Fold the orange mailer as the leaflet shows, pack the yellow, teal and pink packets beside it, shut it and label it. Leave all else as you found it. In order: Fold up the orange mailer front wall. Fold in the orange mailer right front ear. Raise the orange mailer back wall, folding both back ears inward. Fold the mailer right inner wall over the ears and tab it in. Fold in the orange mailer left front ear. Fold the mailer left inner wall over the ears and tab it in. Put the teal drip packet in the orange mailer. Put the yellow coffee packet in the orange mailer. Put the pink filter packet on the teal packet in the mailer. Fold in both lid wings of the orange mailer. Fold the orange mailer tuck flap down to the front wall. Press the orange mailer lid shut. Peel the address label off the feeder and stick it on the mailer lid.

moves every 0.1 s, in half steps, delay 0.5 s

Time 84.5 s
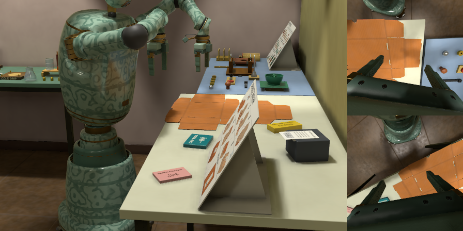C517 R480604741500600500542500591110e462555672 L533616816501600500542500591110e504535878

hold
R499494502e494484500 L497492500e495480493
R497480500e486456504 L497478500e487446481
R497462500498500499500e478432505 L497462500e481422473
R497450500e474424506 L499450502500500497500e478416473
R497446500e474426506 L499446502e478420476
R499454502e476438506 L499454502e486436483
R500460500e482446506 L500460500e492446485
R500460500e482446506 L500460500e492448485
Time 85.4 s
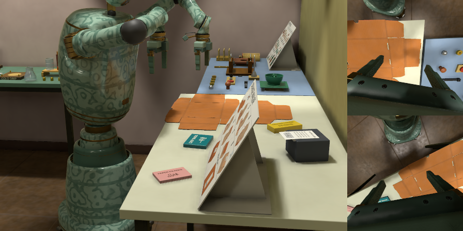C517 R480599741500600499542501591110e459547673 L533611816501600500543500591110e502525874

R500460500e482448506 L500462500e493450486
R500464500e483450504 L500464500e496454486
R501476498e486458504 L500476500e502460486
Re493476502 L501490498499500502500e503476487
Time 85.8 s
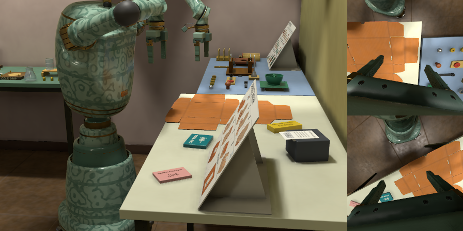C517 R479588741500600499542501591110e454533675 L533600817501600500543500590110e499510870

Le502494494
hold
hold
hold
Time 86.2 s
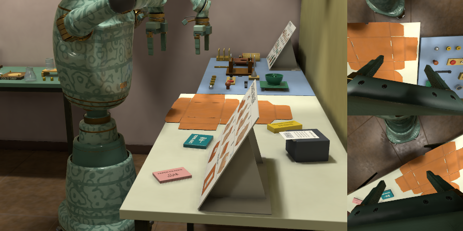C517 R480581741500600499542501591110e451522676 L533593816501600500543500591110e498500867

hold
R500500503503500500500
R499502507504500501500
R495504515509502502500e500502500
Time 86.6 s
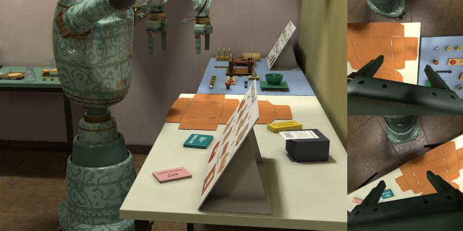C517 R480582741500600499542501591110e451521676 L533594816500600499542500591110e498499866

R493504523511502502500e500500500
R492504530516502503500e501508496
R490506539523504504500e503514497
R487506546527506505500e499514492
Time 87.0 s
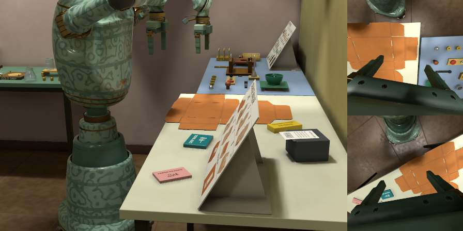C517 R480582742500600501542499591110e451522676 L533594816501600499542501591110e498499867

R486504554530508508500e503514497
R485500561533510510500e504520495
R482494567538512511500e504524493 L499500502
R482486574544516514500e501522490
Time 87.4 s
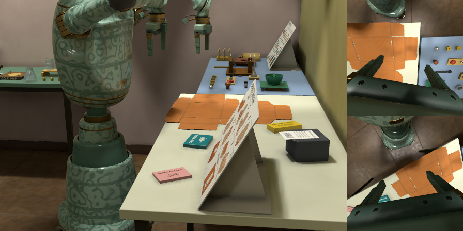C517 R478583748498599513544490589110e451523676 L533594816501600499542501591110e498500867

R482478577547520519500e502522494
R483470578550524522500e502526494
R489460577553528524500e501530490
R496448575556532530500e501532490
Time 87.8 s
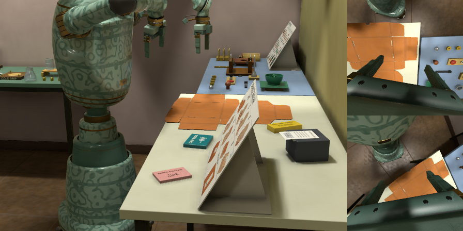C517 R475584761493593537552472581110e452527675 L533594816501600499542501591110e498500867

R502438568557536535500e501536490
R513432559557540538500e499538489
R528428548559542542500e499538492
R541428532560546546500e498540490
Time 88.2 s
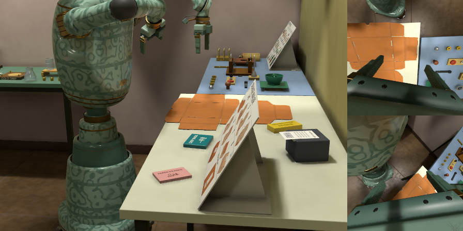C517 R472578778490572569570456557110e453532673 L533594816501600499542501591110e498500867

R554432517558550549500
R568438500557552554500
R577448484559554566500
R587468469562556582500
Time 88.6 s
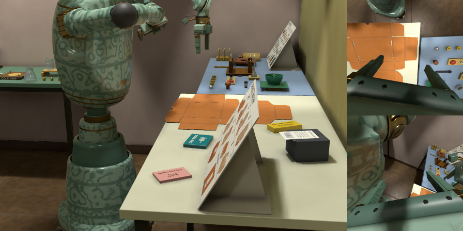C517 R476562792501530595594468510110e453538672 L533594816501600499542501591110e498499867

R593494453563556596500
R591524443562554600500
R582552436557556599500
R564580431550558598500
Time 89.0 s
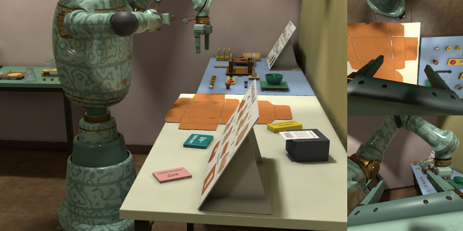C517 R489550792528500596595509472110e453546671 L533594816501600499542501591110e498500867

R544602430544556596500e496542505
R522616432538556591500e496538505
R499624433529556586500
R475626437522554582500
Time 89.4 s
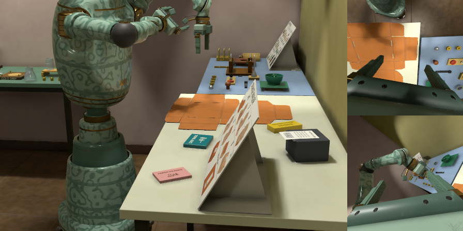C517 R508554780567497574546580461110e452556671 L533594816501600499542501591110e498500867

R457620442516550577500e493536508
R442610448508546570500e493536508
R431598451502542565500e493534508
R424584456499538560500e493530508
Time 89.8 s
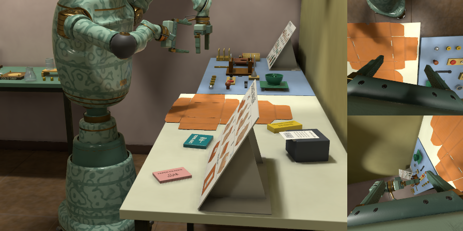C517 R513582764582538542463592488110e451565671 L533594816501600499542501591110e498500867

R423572461495534551500e493528508
R425558465492528546500e493526508
R428546470490522542500e493524508
R436536474490518536500e496520507
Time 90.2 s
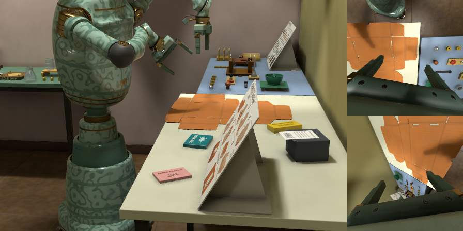C517 R502602754567570523426567510110e449573672 L533594816501600499542501591110e498500867

R441530476490514531500e495518506
R449522480491510526500e495518506
R456516484493508520500e495514506
R464512487494506516500e498512506
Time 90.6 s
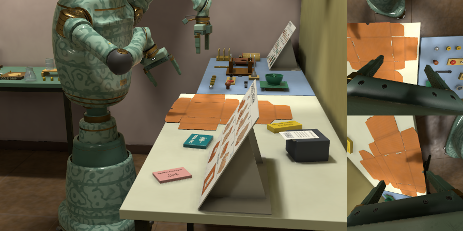C517 R486615746542590508411539525110e447579673 L533594816501600499542501591110e498499867

R471508491494504513500e499508504
R480506493494502510500e499506504
R485504495496502507500e499504504
R491502498e499502502
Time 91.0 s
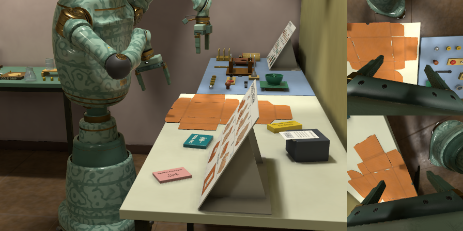C517 R474621741523597498408523531110e445584674 L533594816501600499542500591110e498500867

hold
hold
hold
hold
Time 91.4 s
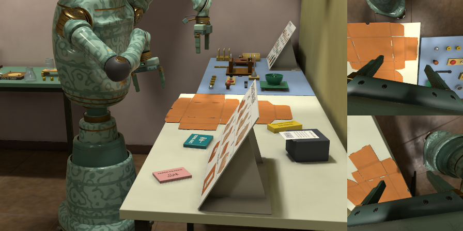C517 R470622740517598495407518532110e444585675 L533594816501600499542501591110e498499867

L499494502501498498500
L498488506503494497500e494500510
L495480512503490497500e489504522
L496474517501486496500e482504530
L496468520501484493500e477504536
L496460523502480489500e472508542
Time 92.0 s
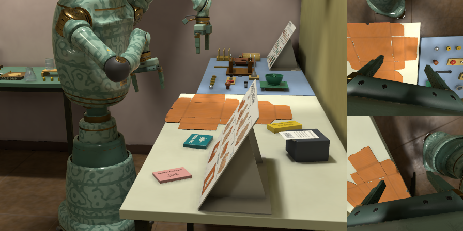C517 R470622740516599495407517532110e444585675 L533593817501600500542500591110e498499866

L495454527502476486500e467512548
L497450531502472483500e466518552
L498448533500468479500e465524557
L501446535495466475500e464536561
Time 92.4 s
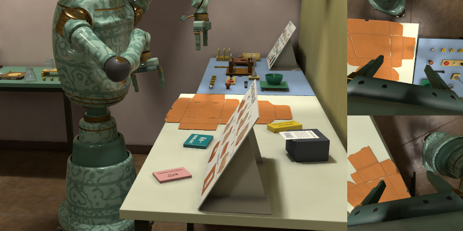C517 R470622740516599495407517532110e444585675 L532588820505600501533498594110e494500873

L506452536487462475500e468558565
L515482529476460485500e484582562
L524526515466464500500e501602551
L527564499459470515500e513618540
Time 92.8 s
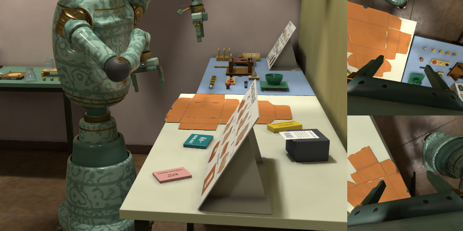C517 R470622740516599495407517532110e444585675 L532576827520598503509495599110e486504884

L524586484456476523500e518624528
L516598472455480528500e518632516
L509606455455482528500e513640503
L501610438457482529500e513642488
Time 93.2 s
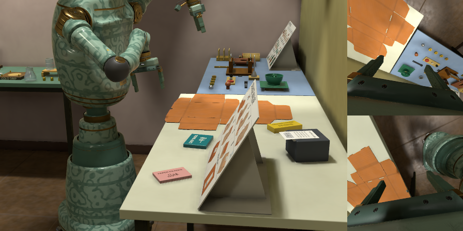C517 R470622740516599495407517532110e444585675 L535576832527596490481515597110e482521898

L491610418460486531500e513640472
L481606405464492530500e512636455
L476598395474500528500e519624438
L473586387485512524500e535606416
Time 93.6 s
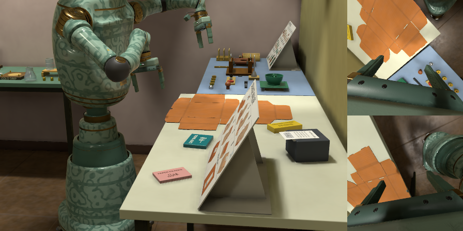C517 R470622740516598495407517532110e444585675 L539595826512593464464538585110e486550902

L474566383498526514500
L475546384509534505500
L474530386514540499500
L475518391518542494500e562510379
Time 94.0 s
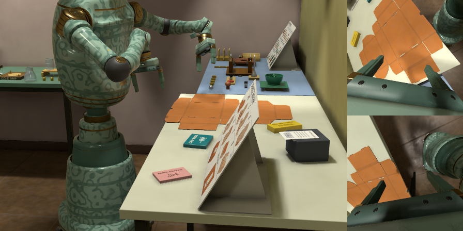C517 R470622740516598495407517532110e444585675 L536618807495581442449548571110e490579892

L478508400520542488500e559490382
L483498412521542481500e551480388
L488492421522540477500e543472392
L495486432524536475500e536462399
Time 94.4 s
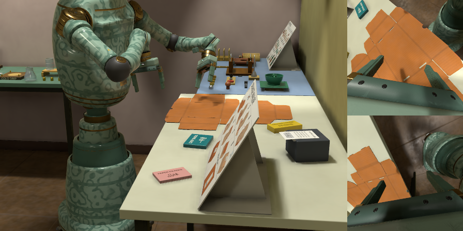C517 R470622739516598495407517532110e445585675 L530629781475582449464542584110e501593868

L500480445522532474500e527458410
L505478454521528473500e520458422
L506478463519524474500e515458431
L508478470518520476500
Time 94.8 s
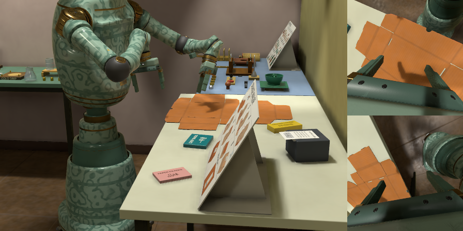C517 R470622739516599495407517532110e444585675 L527630761473592472497529596110e513589843

L510478477514516480500
L509482484510512485500
L506488490506508490500
L502492494504502493500
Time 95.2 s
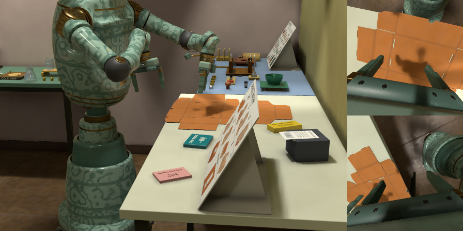C517 R470622739516599495407517532110e444585675 L528625750490599494525508597110e518580825

hold
L500498500500500500500
hold
hold
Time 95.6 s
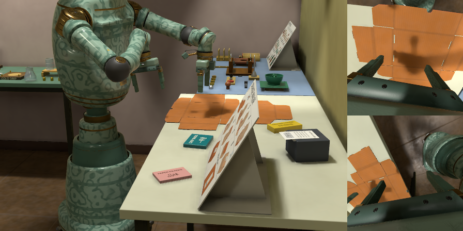C517 R470622739516598495407517532110e444585675 L529622747500600502532499595110e518575817

R498526499500500500494
R498552499498500499490
R497564500e457562516
R499560502e457558516 L499500502
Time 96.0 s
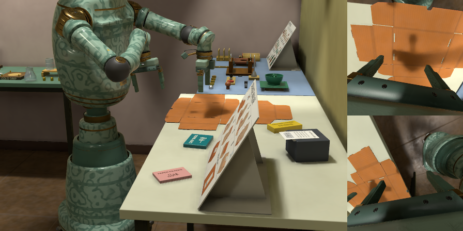C517 R470622739516599495407517532110e444585675 L530622746501600502532497595110e518574816

R498538499500500500500e470536511
hold
hold
R499498502
